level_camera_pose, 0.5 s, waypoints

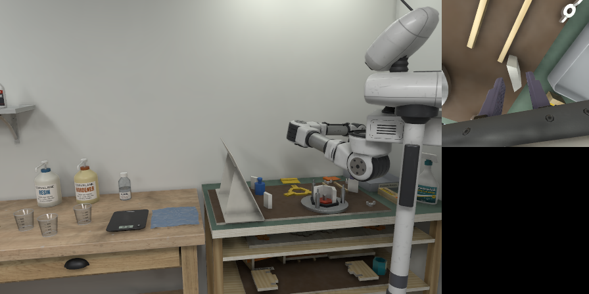R 635 499 1613, -1 100 -1, 67 1 74, 35. Base. Camera 1416, -1 21 98, 100 3 0
R659625653499600499567501574035 B500500500

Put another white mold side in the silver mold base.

R659631653499600499567501574026
